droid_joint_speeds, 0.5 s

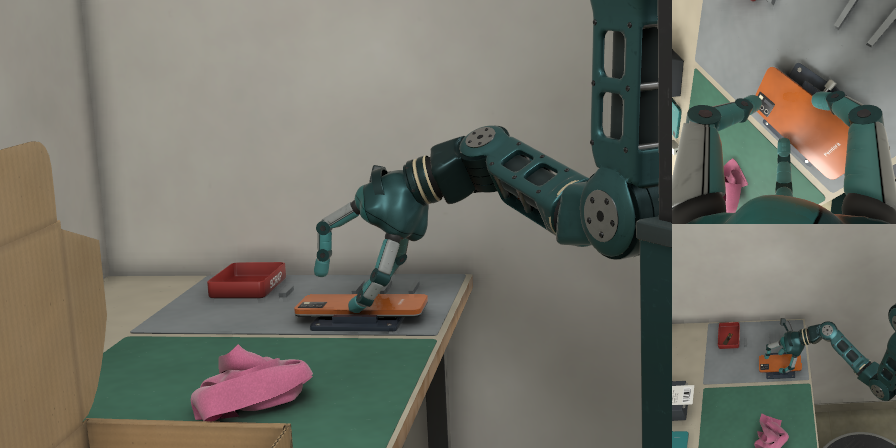R joints -3 -5 108 60 -58 118, 459 158 46, 33 43 -84, -51 -67 -54, 70, tips 0 -39 152, 39 23 153, -39 23 153. Torso joints 735. Base. Camera -823 703 395, 91 -38 -19, -39 -92 -6

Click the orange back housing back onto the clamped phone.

[0.00, 0.00, 0.08, -0.04, -0.04, 0.07, 0.63, 0.000, 0.000, 0.000, -0.010, -0.004, -0.003, 0.008, -0.004, -0.003, -0.001, 0.000, 0.000, 0.000]
